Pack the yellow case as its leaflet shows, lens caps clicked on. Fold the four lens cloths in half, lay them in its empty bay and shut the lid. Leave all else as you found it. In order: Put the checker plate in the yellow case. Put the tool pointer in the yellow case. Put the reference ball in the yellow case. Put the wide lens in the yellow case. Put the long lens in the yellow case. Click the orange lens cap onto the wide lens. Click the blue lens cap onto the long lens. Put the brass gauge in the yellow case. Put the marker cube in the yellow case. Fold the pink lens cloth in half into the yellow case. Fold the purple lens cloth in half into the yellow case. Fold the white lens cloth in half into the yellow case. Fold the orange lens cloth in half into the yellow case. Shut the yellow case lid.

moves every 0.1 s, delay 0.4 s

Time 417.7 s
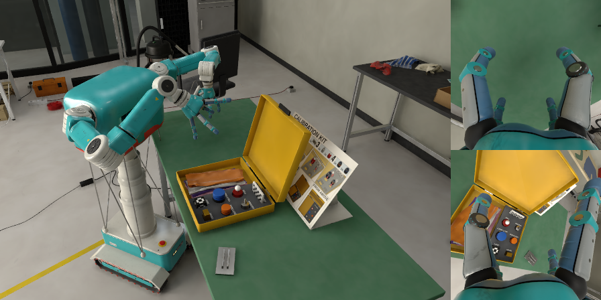C534 R485647519574567511515500401126t500428623i595500609m500573623r407500612e400653475 L469695629496599489407492465119t500566623i566500623m500434623r434500623e473650707

L501499499 B500513516
R498498498 L500499498
hold
L498498500
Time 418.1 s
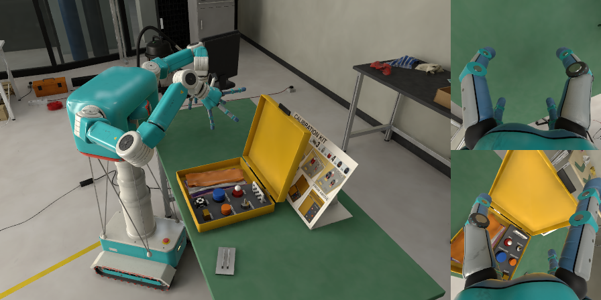C534 R499647538570567524532500405126t500428623i595500609m500573623r407500612e422653480 L463695645498599488414492449119t500566623i566500623m500434623r434500623e453650722

hold
hold
R499499500
hold
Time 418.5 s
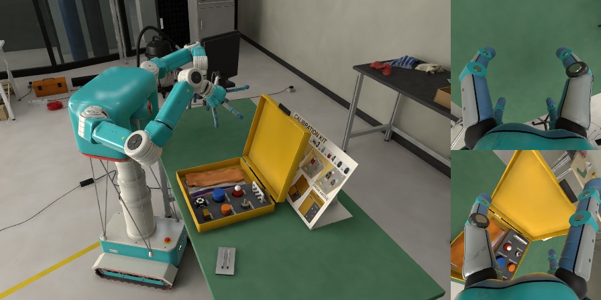C534 R501647541570567526535500406126t500428623i595500609m500573623r407500612e426653481 L463695646498599488416492446119t500566623i566500623m500434623r434500623e450650724

hold
R504498500 B500500500
R510497500500500499500t500501500m500499500
R518497501t500505502i500500499m500493503r497500498
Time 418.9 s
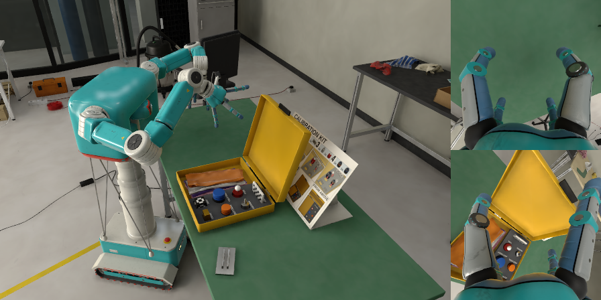C534 R501647541570567526535500406126t500428623i595500609m500573623r407500612e426653481 L463695646498599488416492446119t500566623i566500623m500434623r434500623e450650723

R521496500501500498500t500503500i501500499m500497500r496500497
R527495500501500497500t500505501i501500499m500493502r497500497
R534495500501500497500t500500499m500501499r498500498
R536495501501500497500t500502500m500498500r499500499
